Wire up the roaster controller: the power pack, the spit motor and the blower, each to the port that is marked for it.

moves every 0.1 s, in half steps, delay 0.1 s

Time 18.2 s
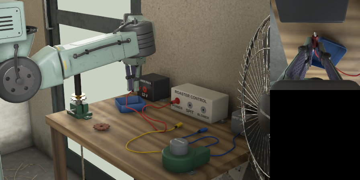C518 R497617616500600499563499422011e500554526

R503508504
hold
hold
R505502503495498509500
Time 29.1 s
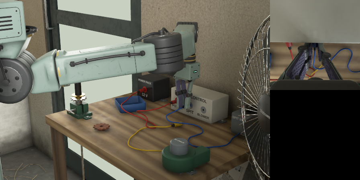C518 R541618573499600499564500423011e516555486

hold
hold
R509500505
R504500501
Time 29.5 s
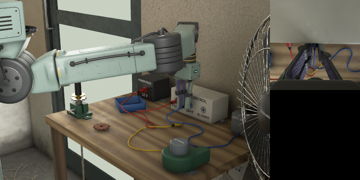C518 R541618573499600499564500424011e516555487

R502500500
R500500498
R500500498
hold
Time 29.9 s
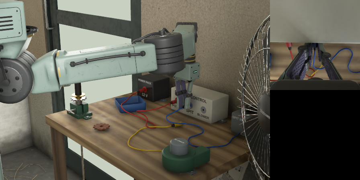C518 R541619573500600500564500423011e516555485

hold
R500500498500500498510
R500500498500500498509
hold
hold
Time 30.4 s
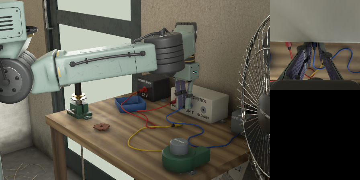C518 R541619572501600500564500423019e516555485

R500492500
R498476500
R499468492500506502500
R498474478500516502500
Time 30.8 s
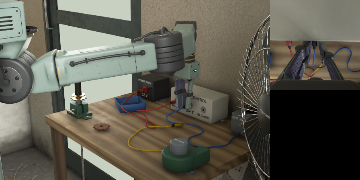C518 R541617572501600500564499423020e516554485

R500486464500524500500
R499494454500530500500
R499498454500532500500
R500502462500528502500
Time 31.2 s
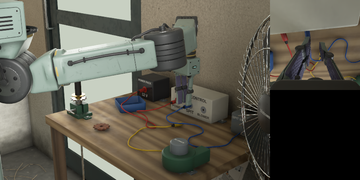C518 R540613564501600500549500413021e517551476

R500504474500520500500
R500504486
hold
hold
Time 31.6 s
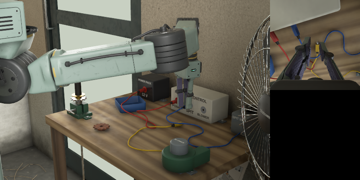C518 R540613560501600500539500408021e517550472

R500520500498500502500
R500540498
R500554498
R500554500
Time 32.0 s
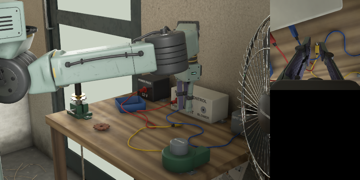C518 R540618560500600500539500408021e517554473

R500544498
R499532496500500500505
R499518492
R496508487
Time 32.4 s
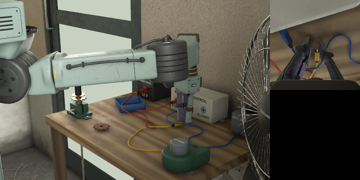C518 R540626559500600500539500408021e517557472

R487502484
R477500485
R469500487
R467500485
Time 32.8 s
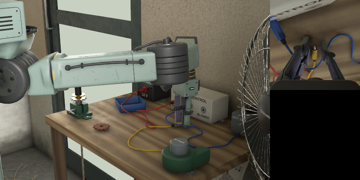C518 R537627556500600500539500408026e517557468

R469500487
R474500490
R481500493
R489500496
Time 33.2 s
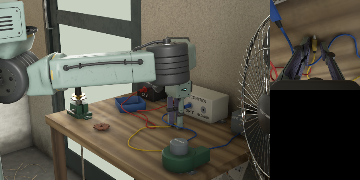C518 R531627554500600500539500408026e517556465

R496500499
R498500498
hold
R500500500
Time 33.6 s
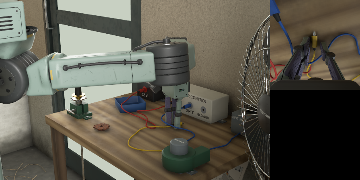C518 R530627553500600500539500408026e517556464

R500500500500500500475
hold
R500500500
hold
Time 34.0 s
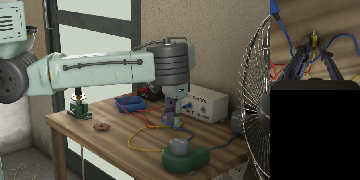C518 R530627553500600500539500408013e517556464

hold
hold
hold
hold
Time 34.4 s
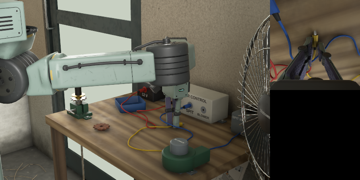C518 R530627553500600500539500408012e517556464

hold
hold
R506486501500498500500
R512470502500494500500
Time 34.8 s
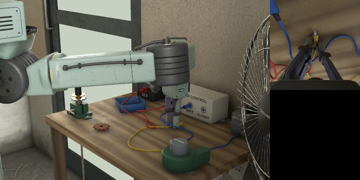C518 R530627553500600500539500408011e517556464

R531456503500484500500
R547456504500474500500
R558468509500470500500
R557486511500472500500
